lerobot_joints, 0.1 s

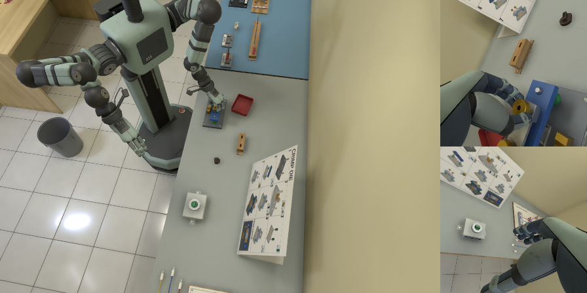R joints 164 57 43 105 71 -14 -47, 479 -344 386, 0 0 -100, 100 0 0, 81, tips 13 -10 103, 18 89 104, 3 90 105, -11 90 102. L joints 126 -5 38 127 50 25 40, 426 85 100, -2 0 -100, -99 -17 2, 17, tips 14 -23 104, 20 -53 105, 5 -53 106, -9 -36 47. Torso joints 754. Base. Camera 1016 -447 1241, -33 31 -89, 70 71 -1
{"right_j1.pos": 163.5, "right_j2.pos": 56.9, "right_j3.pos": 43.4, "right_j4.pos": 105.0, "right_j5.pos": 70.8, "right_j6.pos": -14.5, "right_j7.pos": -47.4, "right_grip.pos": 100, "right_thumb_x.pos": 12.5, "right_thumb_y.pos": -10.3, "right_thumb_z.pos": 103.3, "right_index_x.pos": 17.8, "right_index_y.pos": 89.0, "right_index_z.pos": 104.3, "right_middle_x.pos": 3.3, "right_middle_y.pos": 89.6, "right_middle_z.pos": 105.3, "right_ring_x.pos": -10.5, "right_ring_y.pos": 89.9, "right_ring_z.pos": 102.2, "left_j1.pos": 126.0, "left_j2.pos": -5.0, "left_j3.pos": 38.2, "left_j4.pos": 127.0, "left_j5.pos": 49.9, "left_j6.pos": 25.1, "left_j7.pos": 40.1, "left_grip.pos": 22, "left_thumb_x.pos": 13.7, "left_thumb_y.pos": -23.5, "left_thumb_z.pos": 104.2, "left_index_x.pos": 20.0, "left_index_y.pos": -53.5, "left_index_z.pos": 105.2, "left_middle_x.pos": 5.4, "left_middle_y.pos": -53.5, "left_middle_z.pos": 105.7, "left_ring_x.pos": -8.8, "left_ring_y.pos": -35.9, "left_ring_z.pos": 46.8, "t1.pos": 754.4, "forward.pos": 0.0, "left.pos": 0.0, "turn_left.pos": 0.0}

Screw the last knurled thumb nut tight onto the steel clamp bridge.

{"right_j1.pos": 163.6, "right_j2.pos": 57.0, "right_j3.pos": 43.3, "right_j4.pos": 105.1, "right_j5.pos": 70.9, "right_j6.pos": -14.4, "right_j7.pos": -47.4, "right_grip.pos": 100, "right_thumb_x.pos": 12.5, "right_thumb_y.pos": -10.3, "right_thumb_z.pos": 103.3, "right_index_x.pos": 17.8, "right_index_y.pos": 89.0, "right_index_z.pos": 104.3, "right_middle_x.pos": 3.3, "right_middle_y.pos": 89.6, "right_middle_z.pos": 105.3, "right_ring_x.pos": -10.6, "right_ring_y.pos": 89.9, "right_ring_z.pos": 102.2, "left_j1.pos": 129.8, "left_j2.pos": 0.7, "left_j3.pos": 27.5, "left_j4.pos": 129.9, "left_j5.pos": 24.5, "left_j6.pos": 32.8, "left_j7.pos": 6.0, "left_grip.pos": 3, "left_thumb_x.pos": 12.7, "left_thumb_y.pos": -38.9, "left_thumb_z.pos": 99.7, "left_index_x.pos": 19.0, "left_index_y.pos": -45.9, "left_index_z.pos": 103.2, "left_middle_x.pos": 4.9, "left_middle_y.pos": -44.9, "left_middle_z.pos": 102.2, "left_ring_x.pos": -8.8, "left_ring_y.pos": -36.0, "left_ring_z.pos": 46.7, "t1.pos": 754.5, "forward.pos": 0.0, "left.pos": 0.0, "turn_left.pos": 0.0}
